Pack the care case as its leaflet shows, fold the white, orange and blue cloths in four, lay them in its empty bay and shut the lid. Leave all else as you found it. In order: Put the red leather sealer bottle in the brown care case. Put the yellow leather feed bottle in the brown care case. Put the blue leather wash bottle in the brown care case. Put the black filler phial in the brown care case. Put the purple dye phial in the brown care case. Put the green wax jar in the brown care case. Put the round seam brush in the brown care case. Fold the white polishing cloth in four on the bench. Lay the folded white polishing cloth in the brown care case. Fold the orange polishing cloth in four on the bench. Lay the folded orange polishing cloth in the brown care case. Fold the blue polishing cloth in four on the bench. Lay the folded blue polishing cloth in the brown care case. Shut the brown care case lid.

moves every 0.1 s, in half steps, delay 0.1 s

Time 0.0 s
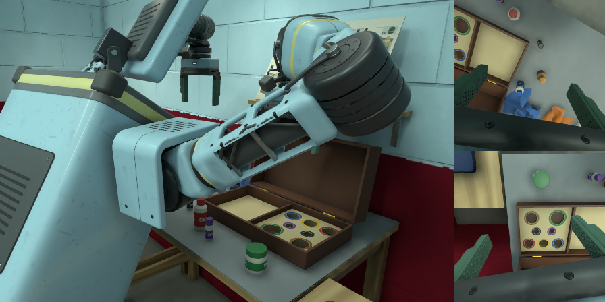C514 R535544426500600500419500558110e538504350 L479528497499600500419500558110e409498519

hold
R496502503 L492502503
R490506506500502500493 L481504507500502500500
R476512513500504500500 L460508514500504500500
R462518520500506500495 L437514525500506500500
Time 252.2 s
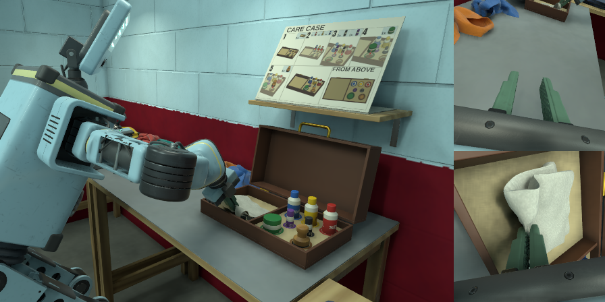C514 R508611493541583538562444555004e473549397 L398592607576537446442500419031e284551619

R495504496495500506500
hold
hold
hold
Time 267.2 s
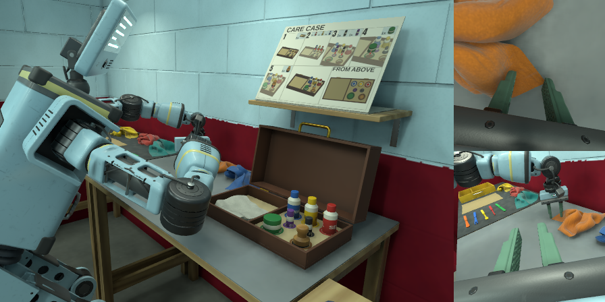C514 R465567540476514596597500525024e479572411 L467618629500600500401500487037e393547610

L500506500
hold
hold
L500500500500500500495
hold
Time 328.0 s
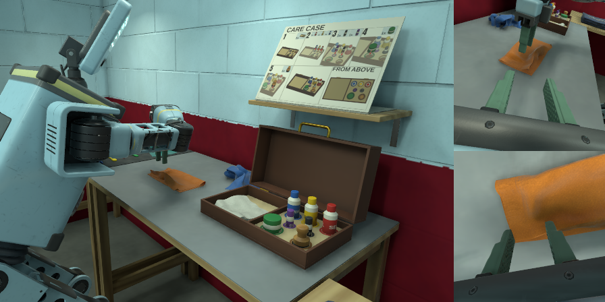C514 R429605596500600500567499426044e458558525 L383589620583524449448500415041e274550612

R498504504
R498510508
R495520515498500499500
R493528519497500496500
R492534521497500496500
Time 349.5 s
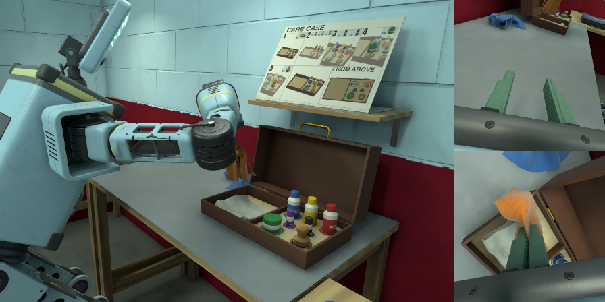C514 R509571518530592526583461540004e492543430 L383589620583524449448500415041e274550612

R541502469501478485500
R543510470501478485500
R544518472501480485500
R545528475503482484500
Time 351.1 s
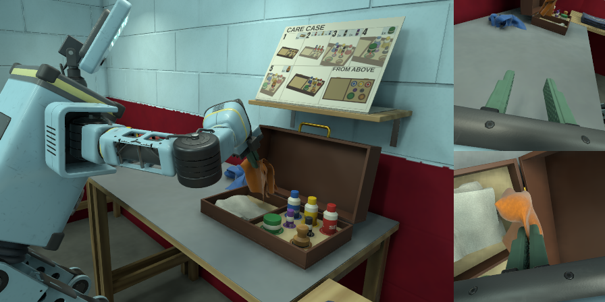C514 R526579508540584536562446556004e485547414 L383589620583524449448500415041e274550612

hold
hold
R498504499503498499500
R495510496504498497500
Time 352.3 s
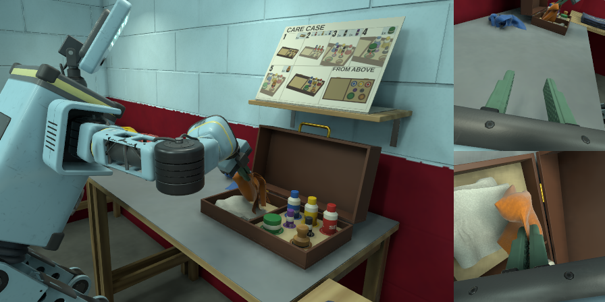C514 R518590501548576543556435551004e476547401 L383589620583524449448500415041e274550612

R482532482504500497500
R481532484
R481532484
R485534486
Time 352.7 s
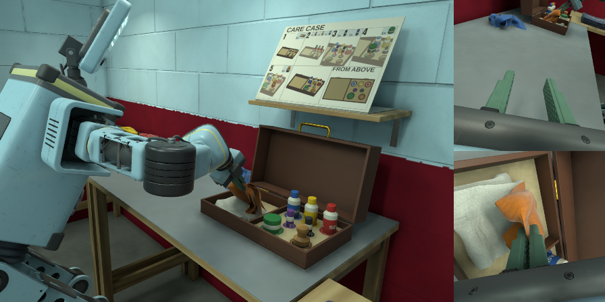C514 R514596497549575545556434550004e473547397 L383589620583524449448500415041e274550612

R485536486497500501500
R486534487e494506493
R489526490499500502500e495506496
R494514495499500502500e499502497
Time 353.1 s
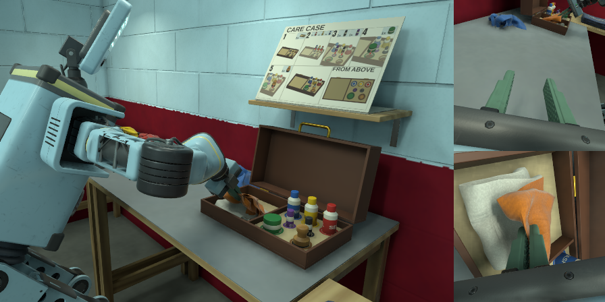C514 R511604495548576544556435551004e471547396 L383589620583524449448499415041e274551612

Re500498500
R500502500
hold
hold
hold
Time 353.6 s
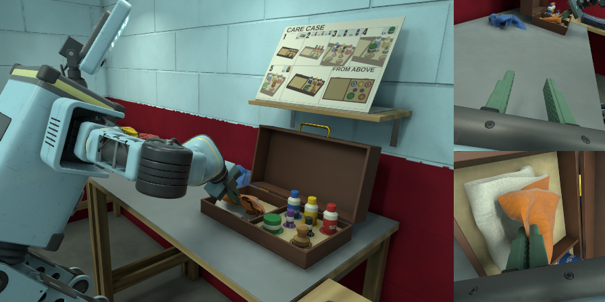C514 R511604494548576543557436551004e471547396 L383589620583524449448500415041e274550612

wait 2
R500502500499500502500
R498506499
R494510499496498503500
R492514498495498506500
R492516498495500506500
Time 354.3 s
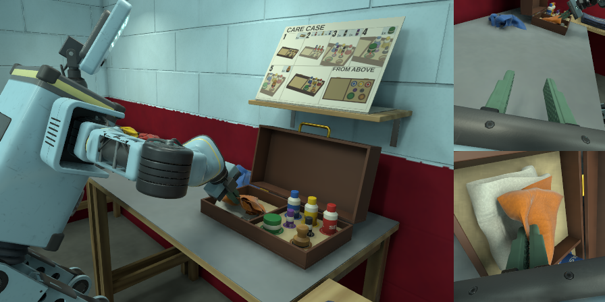C514 R510606494546578542558438553004e472547396 L383589620583524449448500415041e274550612

R492518498493500506500
R494514499496500505500
R497508501496500503500
hold
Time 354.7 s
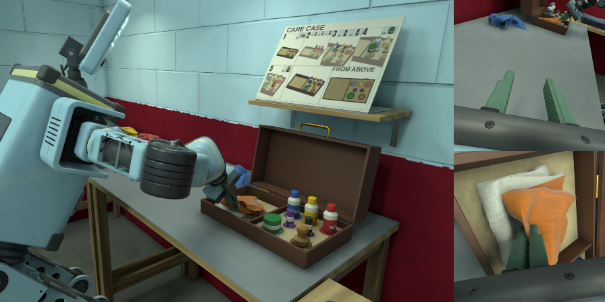C514 R509609494543582539561442555004e473548398 L383589620583524449448500415041e274550612

R500502500
hold
hold
R500500500500500500512
hold
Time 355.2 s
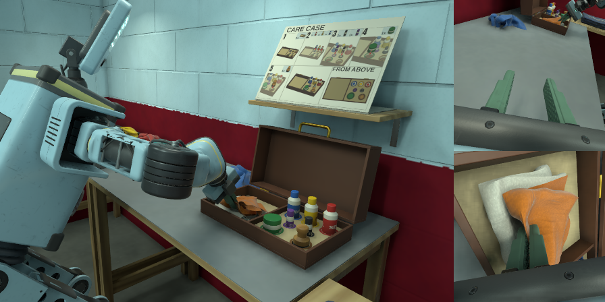C514 R509609494542582539561443555004e473548398 L383589620583524449448500415041e274550612

hold
hold
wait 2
R497494496
R494488493
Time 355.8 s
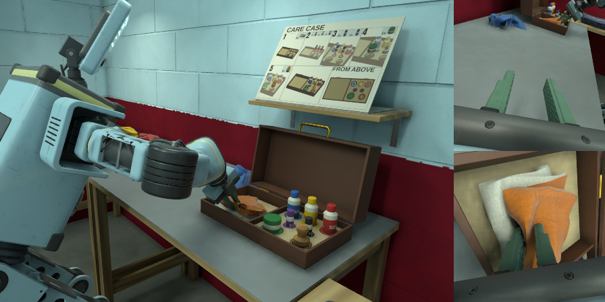C514 R508609494542582539561443555016e473548398 L383589620583524449448500415041e274550612

R487476490
R482468487500500500503
R479464488
R477464491498500504504
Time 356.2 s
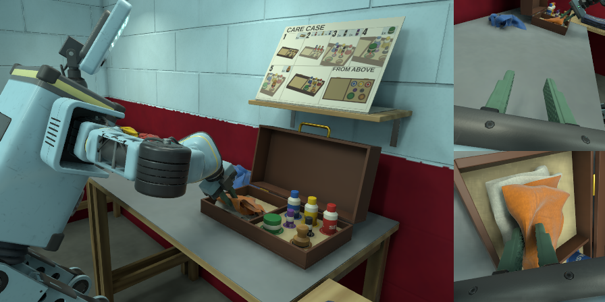C514 R505603491543582539561443555019e470546395 L383589620583524449448500415041e274550612

R475466501495500506500
R474466512492500507500
R475468519491500509500
R475472519493500510503
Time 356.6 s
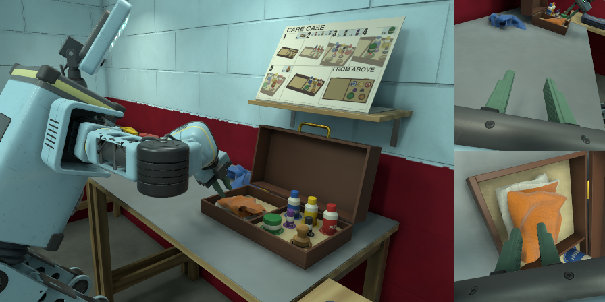C514 R500595493538586534564449558022e472546397 L383589620583524449448500415041e274550612

R482480514494500508500
R488488507
R494494504
hold
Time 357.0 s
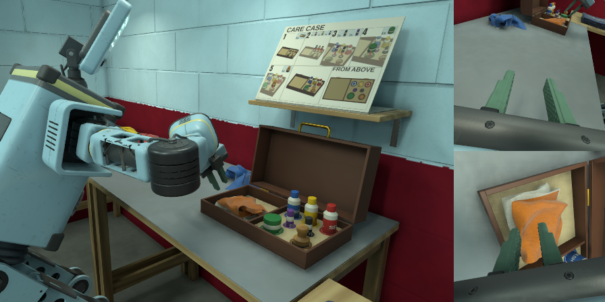C514 R497592495535588532565453559025e475547400 L383589620583524449448500415041e274550612

hold
hold
R500500504499504502500 L501498498
R499500511500508504500 L504498497
R496498522503518508500 L506496496500498500500
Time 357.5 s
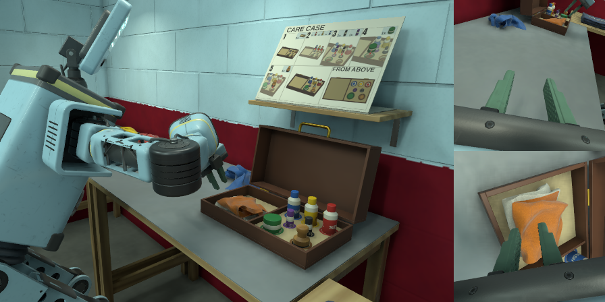C514 R497592496535589531568454557025e477547402 L384589620583524449448500415041e274550612

R493498532503526512503 L510492494
R491498538504530515500e540504555 L511490492499498497500
R491500538505532513500 L511492492499496497500
R491498538505532513500 L511492492
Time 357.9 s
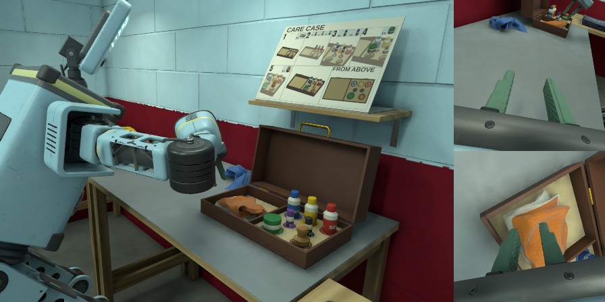C514 R495592504532591526582459540028e484549412 L386587618584523451449500414041e274550612

R489500537504530515500 L511490492
R491500538502530514500 L511490490499498497500
R491500538503532512503 L511492490499496497500
R488498539505532513500 L511492492
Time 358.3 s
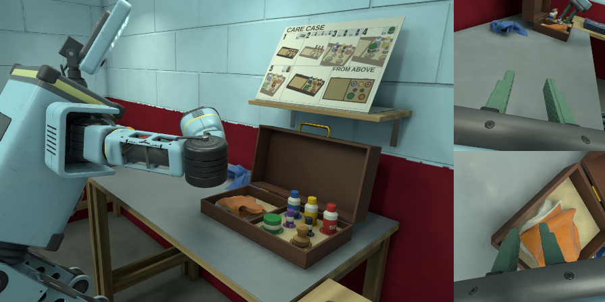C514 R493592512528594521593468518031e490550424 L388585616585522452451500413041e274550612

R488498539504532515500 L511490492500498500500
R491498538504530515500 L511490492500498500500
R491498538505530513503 L511492492499498497500
R491500538505532513500 L511492492499496497500
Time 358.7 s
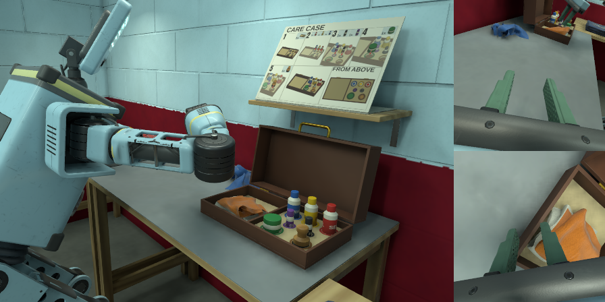C514 R490591520523596518597478495034e494551435 L391583615586521454453500412041e274550612

R491500538502532514500e512498545 L511492492
R495502533503532512500e508496539 L511490492500498500500
R499502530502532510500 L511490492498498499500
R501504527503532508500 L511492492499498497500
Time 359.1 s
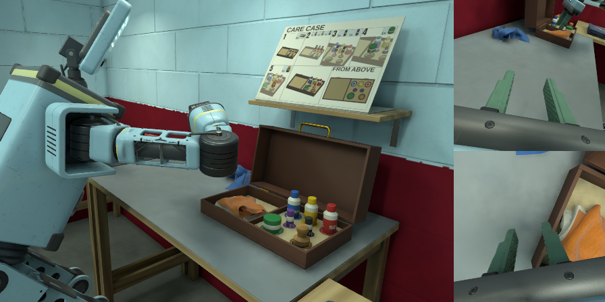C514 R489591527518597515595487471034e496551444 L393581613587521455454500411041e274550612

R503506526501534507503 L511492492499498497500
R506506525501534507500 L511490492500496500500
R507506523501534507500 L511490492500496500500
R505506522501534507500 L511492490
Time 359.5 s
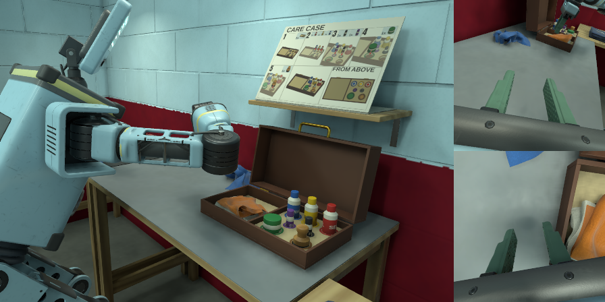C514 R490593533516598512585493448037e496552451 L395579611588520457456500410041e275550613

R504506524501532507500 L511492490499498497500
R506506525502532505500 L511492492
R507508523502534505500 L511490492499498497500
R505508522501534507500 L511490492
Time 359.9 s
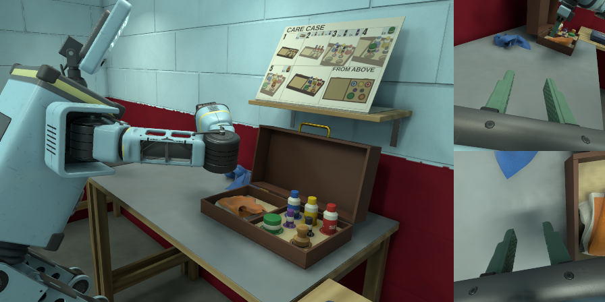C514 R491594538514599509569497428037e496554458 L398577609589518458458500409041e276550613

R504506524501534507500 L511492492500496500500
R503506526501534507500 L511492492500496500500
R504506524501532507503 L511490492
R505506522501532507500 L511490492499498497500
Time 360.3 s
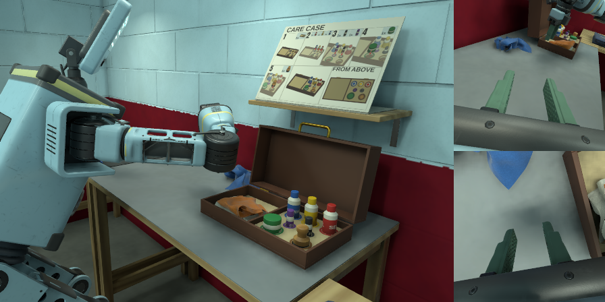C514 R492596543510599506549501413038e496555464 L400575607590518460459500409041e276550614

R507506523501534507500 L511490492
R507508523501534507500e498498523 L511492492498498499500
R508510526501534507500 L511490492500496500500
R511510523500534504500 L511490492501496498500
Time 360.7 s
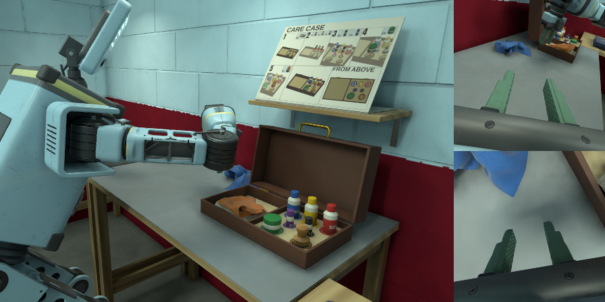C514 R493598548506600505525503403040e495555469 L402574605591517462461500408041e277550614

R514512522498534504500 L511490492
R518516522498534504500 L511492492498498499500
R520518523500534504500 L511492492498498499500
R521516521500534504500 L511492490499498497500
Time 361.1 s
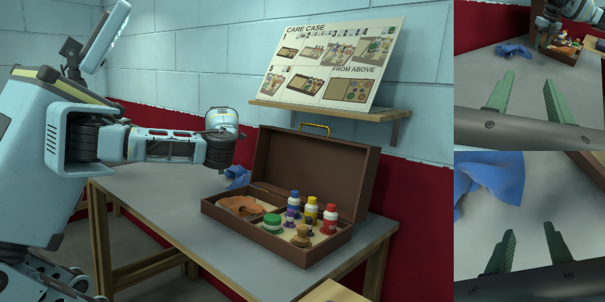C514 R497601553504600503499503400040e494557475 L405572604592516463463500407041e278550615

R519516520498534504500 L511490490499496497500
R518518522499534502500 L511490492
R520518523499534502500 L510492494500498500500
R521516521498532504500 L511492492500498500500
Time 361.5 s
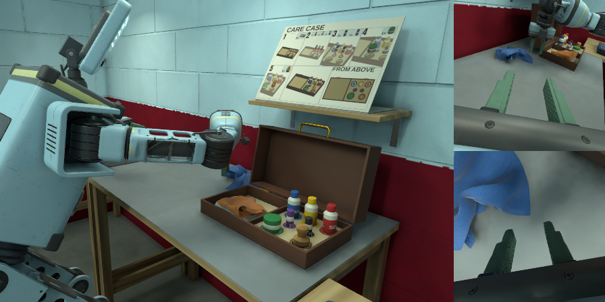C514 R501604558502600501474501404040e492558481 L407570602593515465465500406041e280550616

R517516519498530504503 L511492492499498497500
R513512515499524502500 L507494494
R509506509500514500500 L504496497500498500500
R505502504500506500500
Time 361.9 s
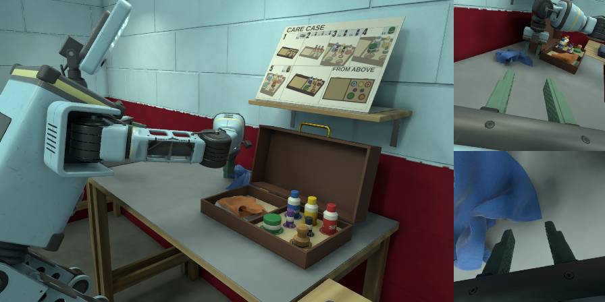C514 R504607561500600500457500410043e490559485 L409568601593514467466500406041e281550617

hold
hold
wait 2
R500504500
R502510501
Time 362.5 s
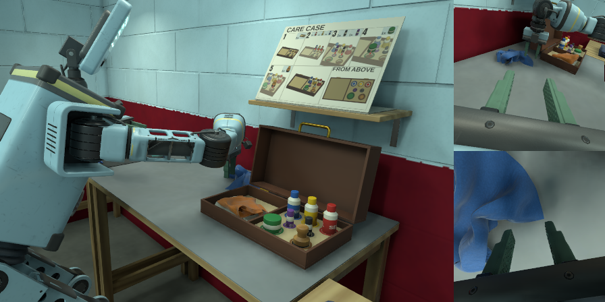C514 R504607561500600500457500410043e490559485 L409568601593514467466500406041e281550617

R504518502500498500500
R505526503
R505532503500498500500
R505532503
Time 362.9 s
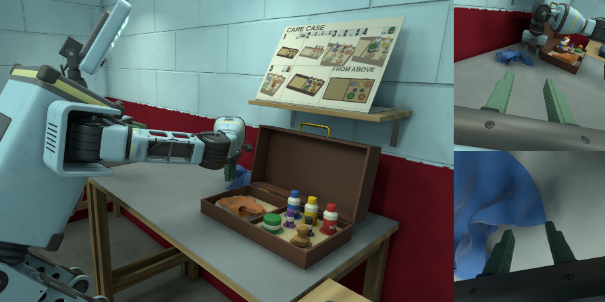C514 R505613562500600500458500409043e490561486 L409568601593514467466500406041e281550617

R504532502
R502530501
R500522500
R500512500
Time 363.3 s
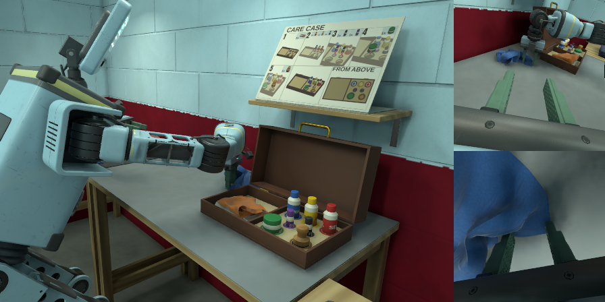C514 R506619562500600500458500409043e489564486 L409568601593514467466500406041e281550617

R500506500
R501502498500500500497
hold
R500502500
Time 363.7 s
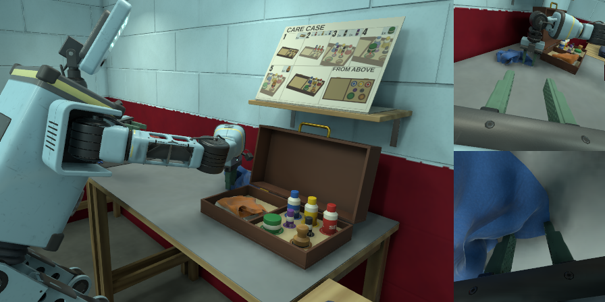C514 R506619562500600500458500409040e489564486 L409568601593514467466500406041e281550617

hold
hold
hold
R500504500
R500504500500500500495
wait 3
R500504500500500500495
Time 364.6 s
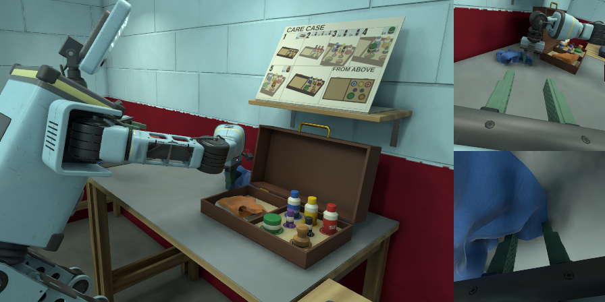C514 R506619562500600500458500409035e489564486 L409568601593514467466500406041e281550617

hold
hold
hold
R501504498500500500496
hold
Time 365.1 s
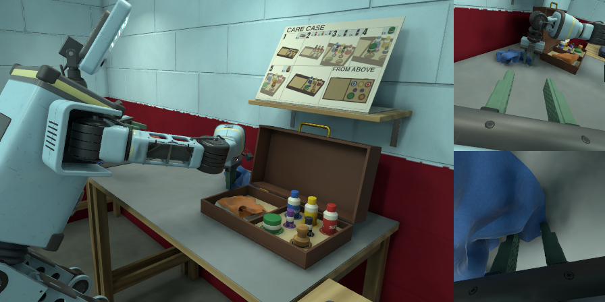C514 R506619562500600500458500409026e489564486 L409568601593514467466500406041e281550617

hold
hold
R500504500500500500495
hold
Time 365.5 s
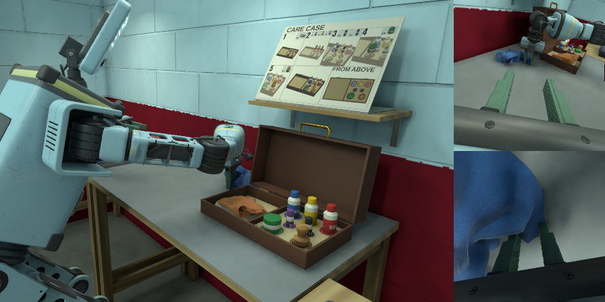C514 R506619562500600500458500409021e489564486 L409568601593514467466500406041e281550617

hold
hold
R500504500499500502496
hold
R500504500500500500500
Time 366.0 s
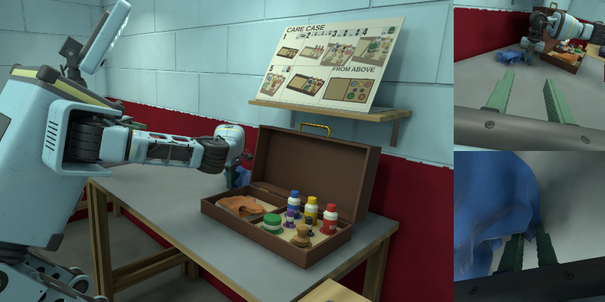C514 R506619562500600500458500409017e489564486 L409568601593514467466500406041e281550617

hold
R501504498500500500495
hold
hold
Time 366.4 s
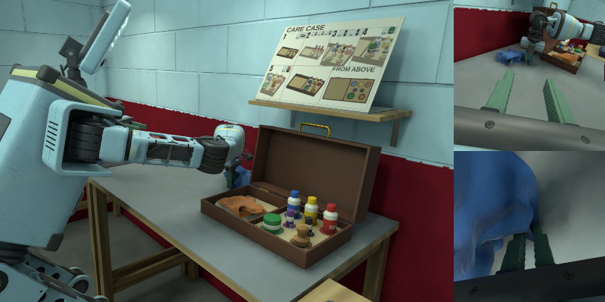C514 R506619562500600500458500409012e489564486 L409568601593514467466500406041e281550617

hold
R500504500500500500497
R500504500500500500497
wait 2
R501504498500500500497
